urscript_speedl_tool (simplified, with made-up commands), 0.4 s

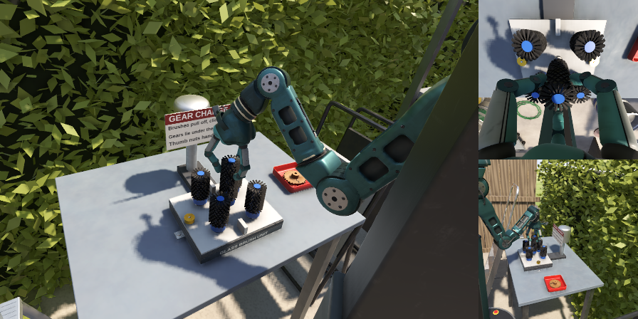R 22 437 589, 0 100 1, 100 0 4, 42, tips 0 -29 152, 25 15 152, -25 14 152. Base. Camera 624, 6 57 82, 100 -10 0

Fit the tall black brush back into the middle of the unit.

speedl(in_tool([0.010, -0.005, 0.037, 0.01, -0.01, 0.02]), a=5)
rq_move(209)
set_thumb([0.000, 0.000, 0.000])
set_index([0.000, 0.000, 0.000])
set_middle([0.000, 0.000, 0.000])
set_base([0.000, 0.000, 0.000])
